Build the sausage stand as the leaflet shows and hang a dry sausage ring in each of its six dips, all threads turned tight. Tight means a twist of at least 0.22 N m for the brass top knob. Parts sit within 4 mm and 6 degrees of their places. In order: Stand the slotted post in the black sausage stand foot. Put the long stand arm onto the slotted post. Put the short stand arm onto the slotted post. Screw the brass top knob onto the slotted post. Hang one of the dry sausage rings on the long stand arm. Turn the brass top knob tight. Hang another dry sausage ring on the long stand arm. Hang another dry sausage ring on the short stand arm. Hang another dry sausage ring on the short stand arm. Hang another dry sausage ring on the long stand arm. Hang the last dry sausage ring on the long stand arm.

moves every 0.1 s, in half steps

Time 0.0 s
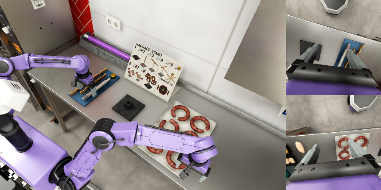C548 R554704326500600500416500554094e471651339 L425719450500600500416500554094e344655430

hold
R500494500 L500494500
R500480500e500482500 L500480500e500482500
R500464500e500464500 L500462500e500464500
R500452500e499450501 L500452500e500450500
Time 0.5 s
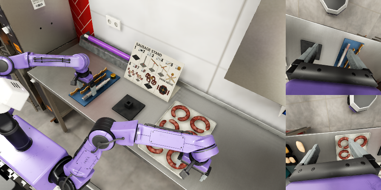C548 R554701327500600500416500554094e471649339 L425716450500600500416500554094e344652430

R499456499e499452501 L499458499e500452500
R497470500e500468500 L499472499e500468500
hold
hold
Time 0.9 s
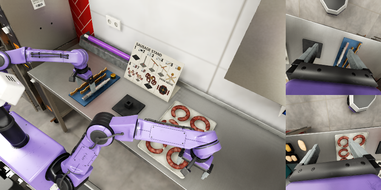C548 R553695326500600500416500554094e471642339 L425710450500600500416500554094e344646430

R501500501
hold
hold
hold
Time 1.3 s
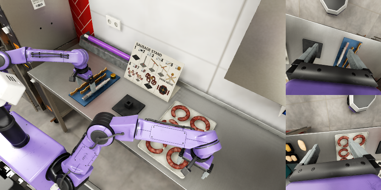C548 R554695327500600500416500554094e471642339 L425710450500600500416500554094e344646430

B500500495
B500500481
R500500497 B500500462
B500500446
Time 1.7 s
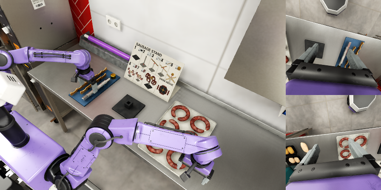C548 R552695318500600500418500558094e470642334 L430710448500600500419500558094e348646431

R502502491 L505498494 B500500436
R502502491 B500500431
B500500434
R497498501 B500500443
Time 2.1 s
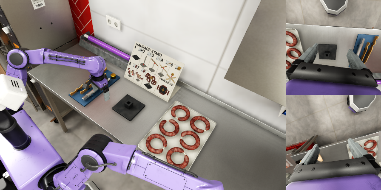C548 R546696284500600500431500572094e468642316 L450710434500600500431500572094e366646435

B500500457
B500500475
R499498506 L497500505 B504500493
R501498507 L497500505 B514500505
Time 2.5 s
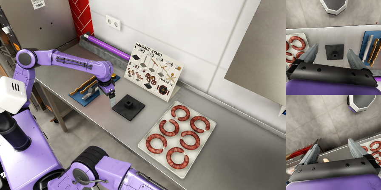C548 R541695270500600500437500578094e466642309 L458710428500600500437500578094e375646435

B529500510
B543501514
B554501517
B561501519
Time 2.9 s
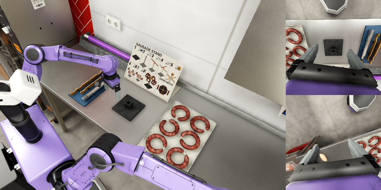C548 R555695287500600500434500575094e479642322 L466710441500600500434500575094e383646445

B562501517
B559501518
B550501515
B539501512
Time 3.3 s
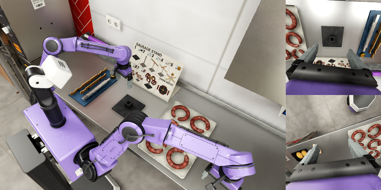C548 R576696312500600500430500572094e498642343 L480710462500600500431500572094e396646461

B523500507
L493496493
hold
hold
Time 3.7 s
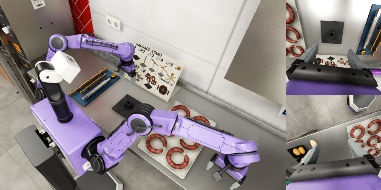C548 R581696318500600500430500571094e502642348 L483710467500600500430500571094e399646465

hold
hold
hold
hold
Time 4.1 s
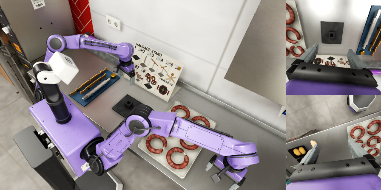C548 R581695318500600500430500571094e502642348 L482710467500600500430500571094e398646465

hold
hold
E505498
E523491
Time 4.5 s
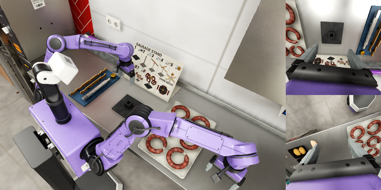C548 R580695317500600500430500571094e502642348 L482710466500600500430500571094e398646465

E546482
E560477
E552480
hold
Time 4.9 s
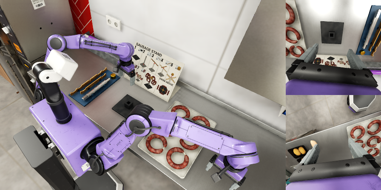C548 R581695318500600500430500571094e502642348 L482710467500600500430500571094e398646465

hold
hold
hold
hold
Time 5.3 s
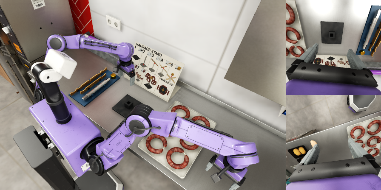C548 R580695318500600500430500571094e502642348 L482710467500600500430500571094e398646465

hold
R497504506500502500460 L493504504499500501462
R488530534498508504460 L463524518491498508500
R475560567497516508460 L428548537482496516500
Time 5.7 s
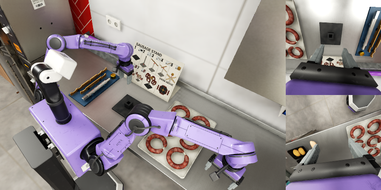C548 R580698320499600500432499573094e502642349 L479712468497600497429500571056e398646466

R464580594494522511500 L402564553474494522500
R461582605494524511500e483516584 L392566563471494524500e450536558
R459580606494524511500 L390564561471494524500e451540556
R461582602494524511463 L390560558472494526500e454540551
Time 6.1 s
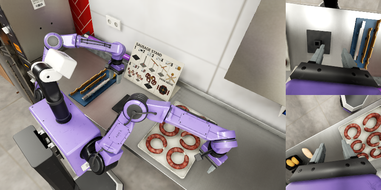C548 R573713339492600496443499582054e499645364 L460724478484597480426502568056e389652475

R463582598495524513500 L392558554474494525500e457538542
R463582598495524513500 L392558554475494526500e463540540
R462582601495524513500 L393562556474494525500e466542537
R462582603494524511500 L395564557472494526500e476544536
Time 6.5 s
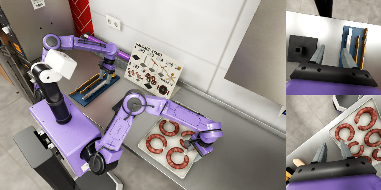C548 R566728356484599494456498590043e496650376 L441734488472589464424502564056e381659483

R464584602494526511500 L398570557472494526500e485548533
R464586599494524511500 L403576552472496526500e496552534
R466592592497524511500e509528524 L418590541474496525500e513560534
R467596585497524511500e516528518 L438596530475496523500e527562532
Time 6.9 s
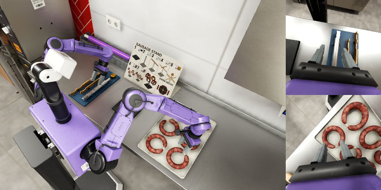C548 R559744374476597494471499596043e495657384 L424749497461576448421501562056e379668489

R472606573497524511500e526540516 L463572516484496518500e526548522
R478608559495522510500e530552524 L484536507e515524510
R489578535498516507500e523540516
R494538514
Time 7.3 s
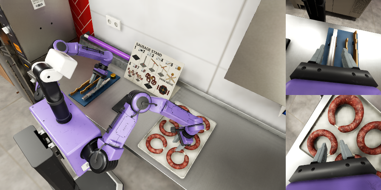C548 R556761384470595494483501598043e500664387 L421756498457570443420500561056e383674492

L499498499
hold
hold
hold
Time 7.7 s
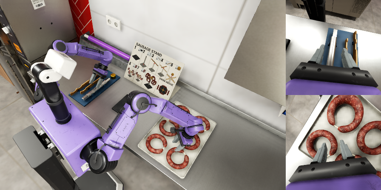C548 R555761384470595495483500599043e500665388 L421755498457571444420500561056e383674492

hold
R501500499
L501498499
hold
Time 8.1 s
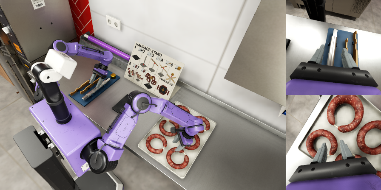C548 R556761384470595495483500599043e500665388 L421755498457571444420500561056e383674492

hold
hold
L500528500
L499554501
L499568501
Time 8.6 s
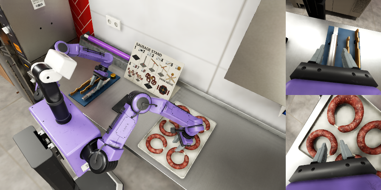C548 R556761384470595495483500599043e500665387 L421761498457570444420500561056e384676492

R501500501 L499558501
L500540500
L501522499
L501510499
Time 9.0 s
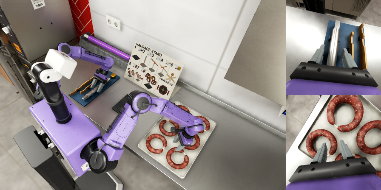C548 R556761384470595495483500599043e501665387 L421768498457570444420500561056e386681494

hold
hold
L500500500500500500460
L500500500500500500460
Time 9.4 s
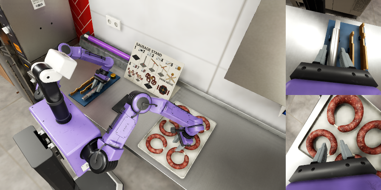C548 R556761384470595495483500599043e501665387 L421768498457571444420500561029e386681494

L500498500500500500460
L499498499500500500490
L499498499500500500490
L500498500500500500490
L500498500
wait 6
L499498499
hold
hold
hold
L499474499e487490498
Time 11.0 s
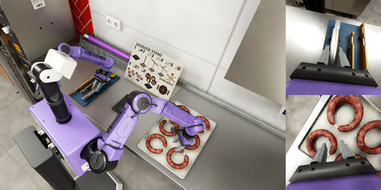C548 R556761384470595495483500599043e501665387 L421768498457571444421500561028e386681494

L500452500501500499500
L510432496513500491500
L522426491525500482500
L537428482533498477500
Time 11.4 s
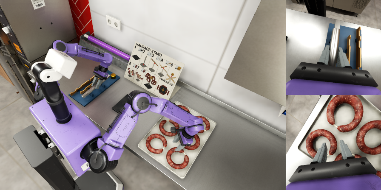C548 R556761384470595495483500599043e501665387 L423759498460576449421499561028e380674492

L546434476535498476500e450450476
L553440472535498476500e458460476
L558444471533498474500
L562448470533496474500
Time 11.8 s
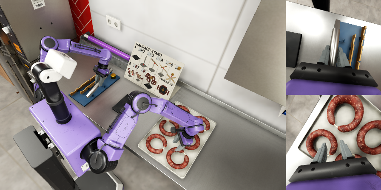C548 R556761384470595495483500599043e501665387 L431748493474591467420498560028e372666487

L563450465535496476500
L565452464536498474500
L565454464536498474500e495462472
L568454464536498474500e501464472
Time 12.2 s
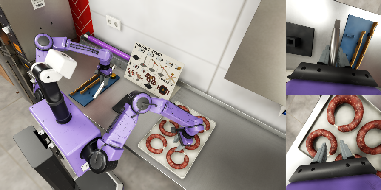C548 R556761384470595495483500599043e501665387 L443740487489599488418498558028e370658482

L568456464536498474500
L568458464536498474500
L569460463536498474500
L568460461536498474500
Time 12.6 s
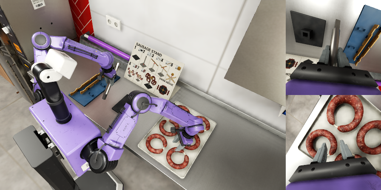C548 R556761384470595495483500599043e501665387 L455733481505599511417498556028e373651475

L569462460536498474500e536454447
L571462461536498474500e540456443
L572466460535498473500e549460438
L572472460536498474500e553468442
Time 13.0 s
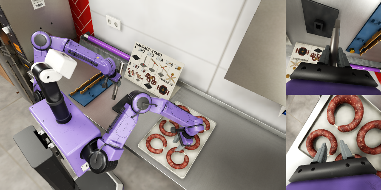C548 R556761384470595495483500599043e501665388 L468727475519592533416498554028e381643465

L574478459536498474500e560480455
L572490457536498474500e569488457
L568502461535498473500e577488445
L551522472529498478500e570492440
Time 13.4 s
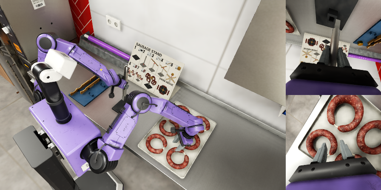C548 R556761384470595495483500599043e501665388 L481725467532579553415500552028e393639456

L529534484520498484500e557496450
L510528493512500492500
L500514500
hold
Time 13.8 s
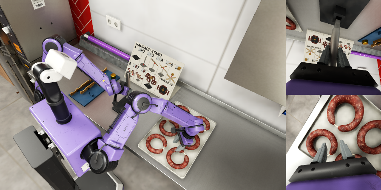C548 R556761384470595495483500599043e501665387 L485729465537571560415501552028e400639449

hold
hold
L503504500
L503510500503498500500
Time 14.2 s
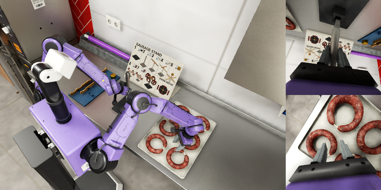C548 R556761384470595495483500599043e501665387 L485730465537571560415501552028e400639450

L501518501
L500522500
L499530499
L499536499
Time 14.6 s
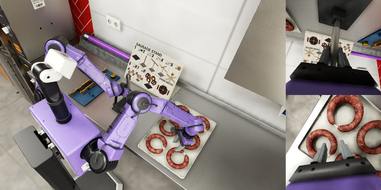C548 R556761384470595495483500599043e501665387 L485734466537570561414500551028e404640448

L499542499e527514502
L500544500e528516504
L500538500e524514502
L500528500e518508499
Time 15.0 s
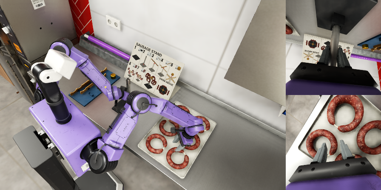C548 R556761384470595495483500599043e501665387 L485741466537570561414500551028e409642448

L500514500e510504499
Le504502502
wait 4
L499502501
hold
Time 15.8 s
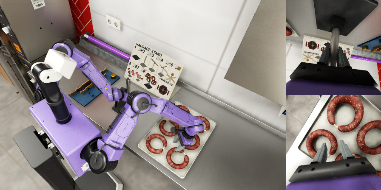C548 R556761384470595495483500599043e501665387 L485743466537570561414500551027e410643448

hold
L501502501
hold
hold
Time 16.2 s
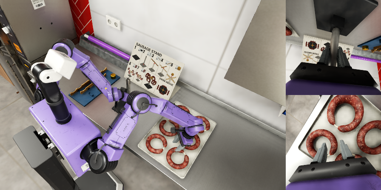C548 R556761384470595495483500599043e501665387 L485743466537570561414500551027e410643448

hold
L500502503500500500521
hold
hold
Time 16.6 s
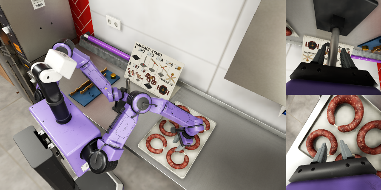C548 R556761384470595495483500599043e501665387 L485743466537570561414500551048e410643448

hold
L499498499
L499498496
L495496491
